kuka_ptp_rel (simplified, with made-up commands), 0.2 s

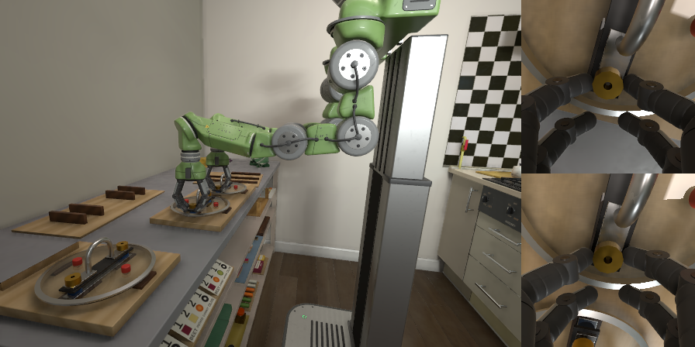R joints -20 2 70 31 45 -127 -132, 537 -37 61, 0 0 -100, -96 -29 0, 22, tips 18 -19 147, 18 19 147, -18 17 147, -18 -17 146. L joints 0 -9 79 32 45 -127 61, 532 201 60, 0 0 -100, -96 -28 0, 22, tips 19 18 146, 18 -20 146, -18 -18 146, -18 17 147. Torso joints 707. Base. Camera 161 905 344, 20 -96 -22, -98 -21 3

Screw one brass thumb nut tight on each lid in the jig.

R: GRIP(24.0)
R: SET_index({index_x 0.0, index_y 5.4, index_z 0.1})
R: SET_middle({middle_x 0.0, middle_y -2.9, middle_z 0.0})
R: SET_ring({ring_x 0.0, ring_y 2.4, ring_z 0.0})
L: GRIP(20.5)
L: SET_thumb({thumb_x 0.0, thumb_y 3.1, thumb_z 0.1})
L: SET_index({index_x 0.0, index_y -3.0, index_z 0.1})
L: SET_middle({middle_x 0.0, middle_y 1.4, middle_z 0.0})
L: SET_ring({ring_x 0.0, ring_y -2.7, ring_z 0.0})
